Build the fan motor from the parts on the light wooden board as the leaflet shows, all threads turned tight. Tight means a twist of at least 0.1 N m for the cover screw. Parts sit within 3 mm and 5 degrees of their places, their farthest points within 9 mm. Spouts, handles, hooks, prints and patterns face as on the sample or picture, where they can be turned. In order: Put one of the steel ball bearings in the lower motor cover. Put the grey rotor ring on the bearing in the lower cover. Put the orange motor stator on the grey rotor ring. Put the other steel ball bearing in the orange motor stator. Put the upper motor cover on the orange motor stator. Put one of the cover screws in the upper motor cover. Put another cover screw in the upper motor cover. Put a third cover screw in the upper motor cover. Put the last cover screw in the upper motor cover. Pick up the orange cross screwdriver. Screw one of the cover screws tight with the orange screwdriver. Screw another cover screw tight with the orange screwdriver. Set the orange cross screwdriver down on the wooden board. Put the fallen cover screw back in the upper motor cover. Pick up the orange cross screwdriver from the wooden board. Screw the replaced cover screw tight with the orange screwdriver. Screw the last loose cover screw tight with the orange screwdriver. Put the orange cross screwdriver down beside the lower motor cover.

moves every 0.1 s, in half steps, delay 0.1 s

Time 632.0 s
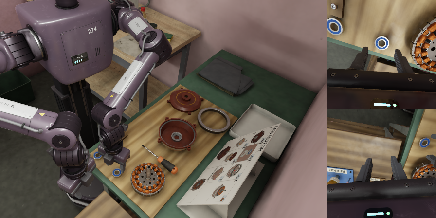C546 R445692335500600500543499590039e377595344 L465715371500600500591500458055e497610429

hold
L500502502
L500518504
L500536504
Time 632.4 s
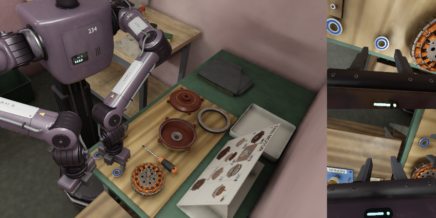C546 R445692335500600500543499590039e377595344 L465717371500600500591500458055e496612429

L500546504e493544495
L500546502
L500538504
L500524504
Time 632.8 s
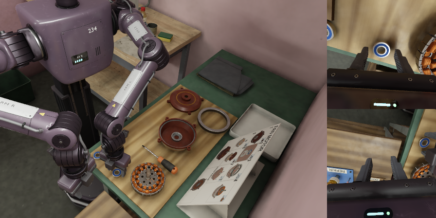C546 R445692335500600500543499590039e377595344 L465726371500600500591500458055e495618428

L500512504
hold
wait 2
L500498502500500500460
L500498502500500500460
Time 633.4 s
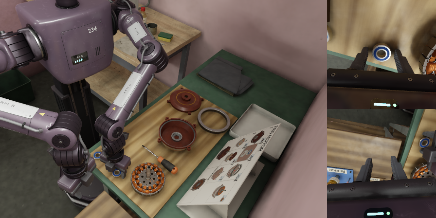C546 R445692335500600500543499590039e377595344 L465729371500600500591500458055e495621428

L500498504500500500460
hold
L500498504500500500460
L498498502500500500490
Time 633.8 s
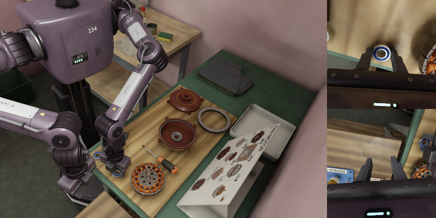C546 R445692335500600500543499590039e377595344 L465729371500600500591500458039e495621428

L498498502500500500490
L500498504500500500490
L500498504
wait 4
R493498505500514500500 L500476504
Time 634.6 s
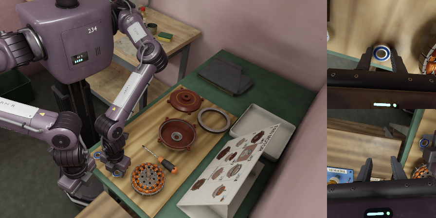C546 R445692335500600500543499590039e377595344 L465729371500600500591500458039e495621428

R485498510500528500500 L505456509
R476498517498544500500 L526452533
R470498520498556500500 L545454561
R470498522500564500500 L560460580e577460556
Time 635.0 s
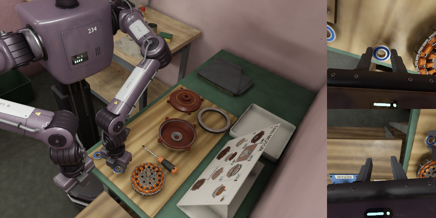C546 R441692337500600500565500576039e371597344 L469720375500600500591500458039e504614434

R468496522500566500500 L566468585e572460562
R466498520500566500500 L570474582
R466498520500566500500e472508505 L572476578
R466498518500568502500e476504505 L577480576
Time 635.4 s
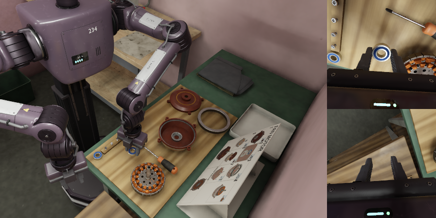C546 R434692341501600500594499535039e363600345 L484714393500600500591500458039e520606450

R466498520500568500500e470512505 L583486573
R466500522500566500500e466516506 L588492564
R466498520500566500500e473510509 L593498560
R466498518500566500500e471514509 L597504553
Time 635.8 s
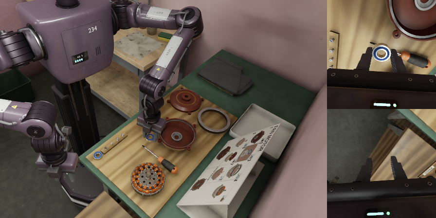C546 R427692345501600500599499484039e355602347 L503711408499600500591500457039e530602468

R468498520500566502500e473514507 L596506547
R472498517500558502500e481508508 L585506540e521516556
R476498515500548500500 L573506536e516522549
R481498512500538500500 L556504528
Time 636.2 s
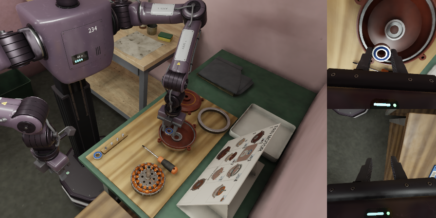C546 R420692348500600499581500441039e348606349 L522713418499600500591501458039e534604482

R485498510500526500500 L536502518
R491500505500512500500 L517500508
hold
hold
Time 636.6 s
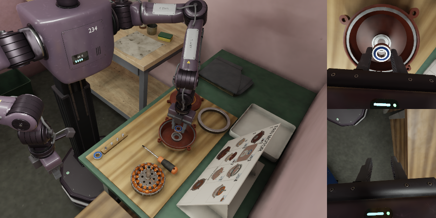C546 R418692350500600500570500429039e346607350 L529713421499600500591501457039e535604484

R500498502
L500502502
L498514502
L498528502
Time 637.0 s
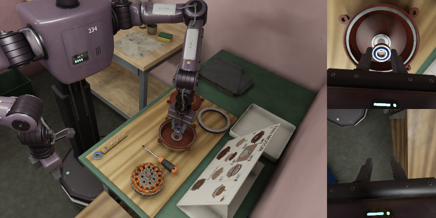C546 R418692350500600500570500429039e346607350 L529714421500600500591500458039e535605484

L498538502e503530494
L498540502e504540496
L500532502
L500522502
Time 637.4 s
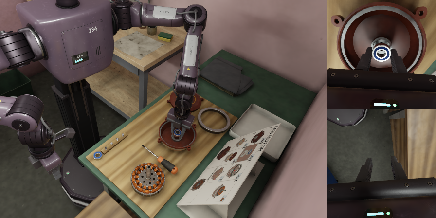C546 R418692350500600500571500429039e346607350 L529722421500600500591501458039e535611483

L498516502
L496512502
L498506502
hold
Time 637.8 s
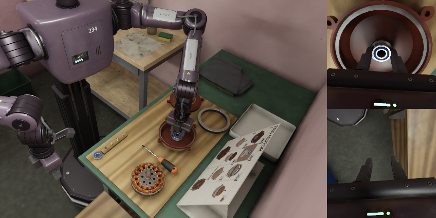C546 R418692350500600500571500429039e346607350 L529725421500600500591500458039e535613482

hold
L500500502
hold
hold
hold
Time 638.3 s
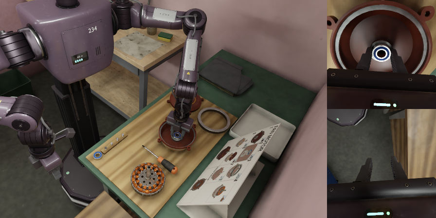C546 R418692350500600500571500429039e346607350 L529725421500600500591500458039e535613482

L500498502
hold
hold
hold
L500498502500500500510
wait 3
L498500502
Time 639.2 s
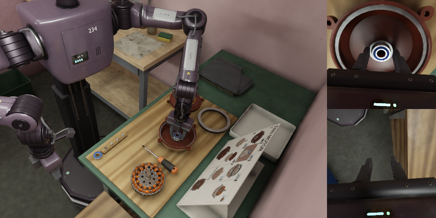C546 R418692350500600500571500429039e346607350 L530725421500600500591500458049e535613482

L498496502
L498490502
L498486502
L498486504
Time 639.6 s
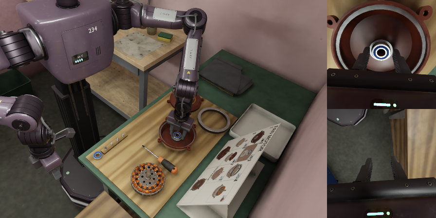C546 R418692350500600500571500429039e346607350 L529724421500600500591500458049e535612482

L498488504
hold
hold
L500500502498500500474
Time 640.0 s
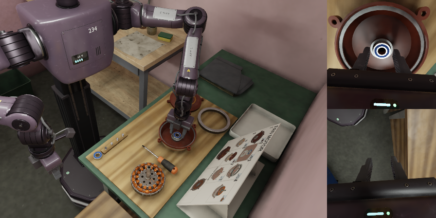C546 R418692350500600500571500429039e346607350 L529722421500600500591500458049e535612483

hold
hold
hold
hold
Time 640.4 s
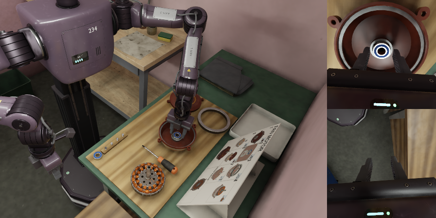C546 R418692350500600500571500429039e346607350 L529723421500600500591500458037e535612484

hold
hold
L498504502
L498510502
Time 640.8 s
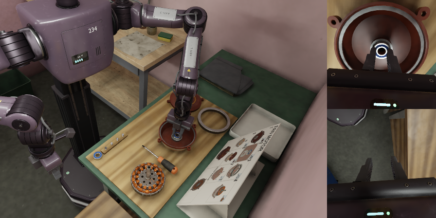C546 R418692350500600500571500429039e346607350 L529723421500600500591500458023e535612484

L500512502
L500516502
L500522502
L500528502
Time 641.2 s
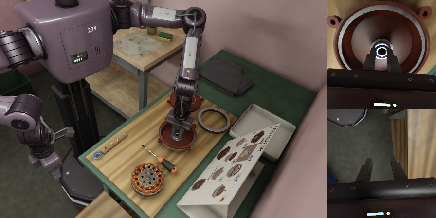C546 R417692350500600500571499429039e347607350 L529724421500600500591500458023e535613483

L500528504
L500530504
L500530504
L500532504
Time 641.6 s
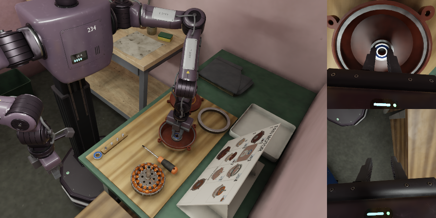C546 R417692350500600500571499429039e347606350 L529725421500600500591500458023e535614482

hold
hold
L500530504500500500506
L500512504
L505488505500498500500
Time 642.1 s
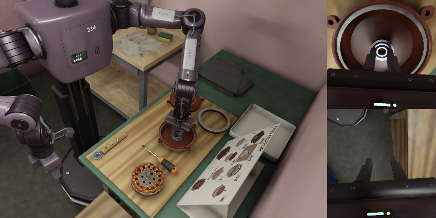C546 R417692350500600500571500429039e347607350 L529725421500600500591500458023e535614482

L515454510500494500500
L529428521498488500500
L555444540498478500500
L581476553500470500500e504488548
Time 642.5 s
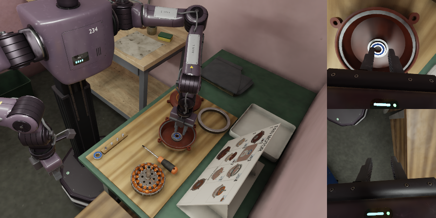C546 R418692349500600500571500429039e346607350 L535715424500600500593500464029e536609491

L593494556500466500500e500494538
L597500553500464500500
L595500553500464500500
L593498554500466500500
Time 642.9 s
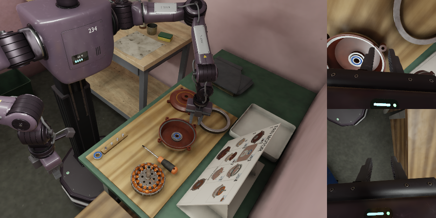C546 R418692350500600500571500429039e346607350 L552714435499600500599500487029e536609498

L593498556502466498500
L593498556500464498500
L591500554500464500500
L591500554500466500500
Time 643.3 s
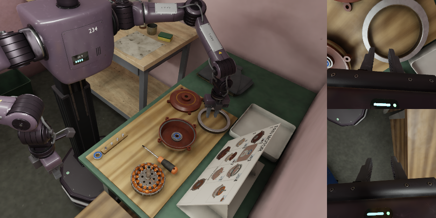C546 R418692350500600500571500429039e346607350 L573713447500600500599500514029e536611503

L580498547500470498500
L567498541500474498500
L548498529502482500500
L531498521502488500500
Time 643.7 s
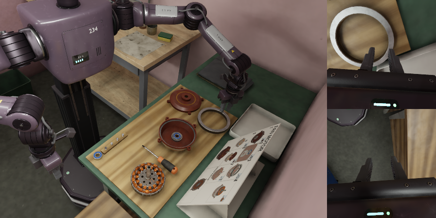C546 R418692350500600500571500429039e346607350 L593713458499600499592501539029e536615497

L515498510500494498500
L502498504500498498500
hold
hold
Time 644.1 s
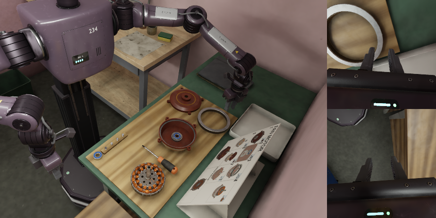C546 R418692350500600500571500429039e346607350 L596713460500600500591500542029e536616496

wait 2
L496500500
L494500499
L494498501
hold
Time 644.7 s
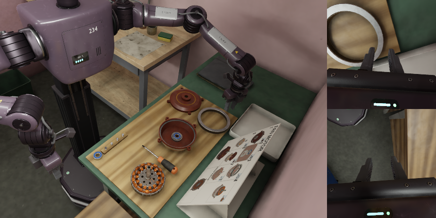C546 R418692350500600500571500429039e346607350 L596714459500600500591500542029e536616496

hold
hold
L496514500
L496530500
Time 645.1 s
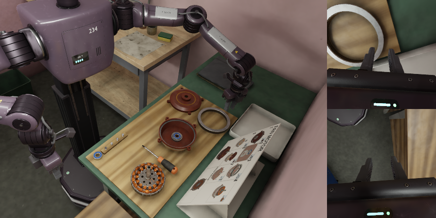C546 R418692350500600500571500429039e346607350 L596715460500600500591500542029e536616496

L496542500
L496548500
L496542500
L496532500
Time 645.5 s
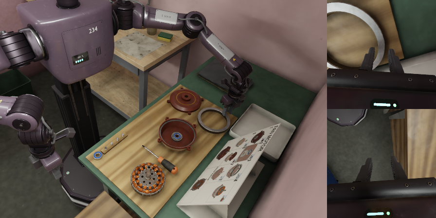C546 R418692350500600500571500429039e346607350 L596725459500600500591500542029e536622493

L496524500
L496518502
L496508502
L498500500
